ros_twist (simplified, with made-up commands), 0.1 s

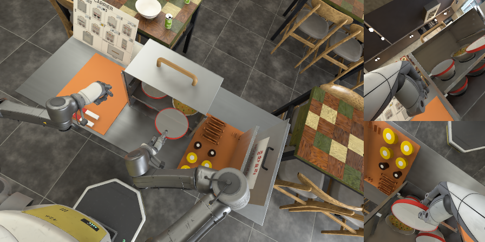R 571 -103 236, 99 -6 -14, -14 1 -99, 0, tips 17 42 134, 26 57 135, 7 58 135, -11 46 60. L 603 211 250, 48 -12 -87, -84 21 -50, 0, tips 22 -47 87, 19 -51 134, 7 -47 80, -11 -44 72. Base. Camera 334 -156 1077, 37 1 -93, 45 -87 17

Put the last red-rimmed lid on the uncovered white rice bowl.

right_twist: {linear: {x: 0.111, y: -0.008, z: -0.012}, angular: {x: 0.04, y: -0.08, z: 0.00}}
right_gripper: {position: 0.000}
right_thumb: {thumb_x: 0.000, thumb_y: 0.000, thumb_z: 0.000}
right_index: {index_x: 0.000, index_y: 0.000, index_z: 0.000}
right_middle: {middle_x: 0.000, middle_y: 0.000, middle_z: 0.000}
right_ring: {ring_x: 0.000, ring_y: 0.000, ring_z: 0.000}
left_twist: {linear: {x: 0.000, y: 0.000, z: 0.000}, angular: {x: 0.00, y: 0.00, z: 0.00}}
left_gripper: {position: 0.000}
left_thumb: {thumb_x: 0.000, thumb_y: 0.000, thumb_z: 0.000}
left_index: {index_x: 0.000, index_y: 0.000, index_z: 0.000}
left_middle: {middle_x: 0.000, middle_y: 0.000, middle_z: 0.000}
left_ring: {ring_x: 0.000, ring_y: 0.000, ring_z: 0.000}
cmd_vel: {linear: {x: 0.000, y: 0.000}, angular: {z: 0.00}}
